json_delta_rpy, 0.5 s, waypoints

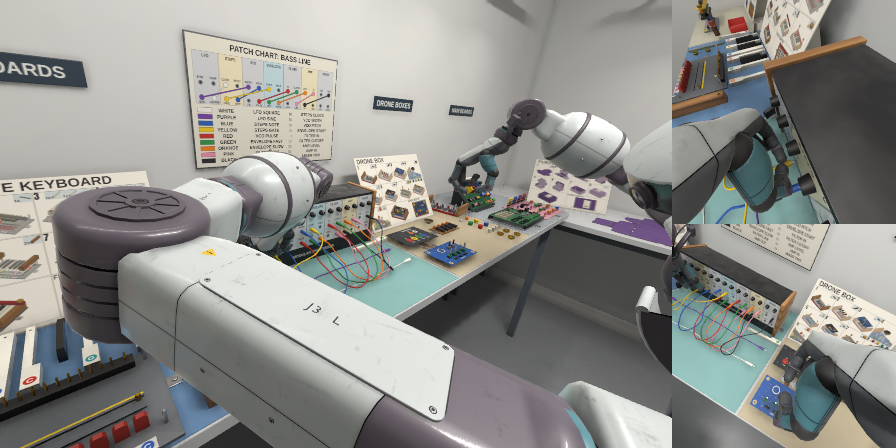R 623 -441 234, -22 16 -96, 97 10 -21, 8, tips 24 38 133, 26 78 135, 9 54 93. L 868 83 59, 33 -33 -89, 0 -94 35, 0, tips 23 -46 134, 27 -68 136, 8 -56 80. Base. Camera 226 441 450, 70 -62 -36, -64 -76 7

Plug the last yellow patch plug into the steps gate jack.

{"right": {"position": {"x": 0.4, "y": -0.3, "z": -0.2}, "grip": 0.06, "thumb": {"thumb_x": -0.3, "thumb_y": -0.1, "thumb_z": 0.1}, "index": {"index_x": 0.1, "index_y": 0.3, "index_z": -0.1}, "middle": {"middle_x": 0.0, "middle_y": -0.6, "middle_z": -0.6}}, "left": {"position": {"x": 3.5, "y": 0.5, "z": -0.1}, "thumb": {"thumb_x": 6.5, "thumb_y": -29.2, "thumb_z": -19.0}, "index": {"index_x": 7.2, "index_y": 26.9, "index_z": -20.9}, "middle": {"middle_x": 0.0, "middle_y": 0.0, "middle_z": -1.0}}}
